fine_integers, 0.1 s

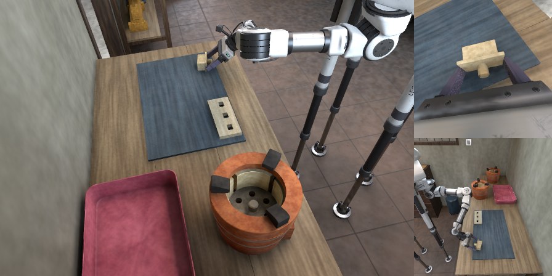R 393 -574 36, 54 -54 -64, -71 -71 0, 83. Base. Camera 1158 250 834, -43 -49 -76, -71 70 -5
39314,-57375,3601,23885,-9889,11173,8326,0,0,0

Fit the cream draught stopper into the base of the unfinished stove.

40014,-56230,6399,23869,-9883,11202,7329,-2,-4,0
